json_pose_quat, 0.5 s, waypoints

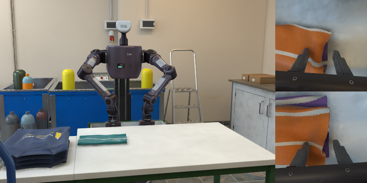R 447 -126 679, 0 4 -100, 0 -100 -4, 51. L 448 115 678, 0 -5 -100, 0 100 -5, 51. Base. Camera 2492 -313 1349, -97 17 -16, 17 98 0
{"right": {"position": [0.447, -0.126, 0.679], "rotation": [0.021, -1.000, 0.002, 0.002], "gripper": 0.051}, "left": {"position": [0.448, 0.115, 0.678], "rotation": [0.001, 0.001, 1.000, -0.023], "gripper": 0.051}, "base": [0.000, 0.000, 0.000]}

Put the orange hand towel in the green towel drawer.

{"right": {"position": [0.447, -0.134, 0.681], "rotation": [0.000, -1.000, 0.002, 0.001], "gripper": 0.054}, "left": {"position": [0.449, 0.121, 0.680], "rotation": [-0.001, 0.001, 1.000, 0.001], "gripper": 0.054}}
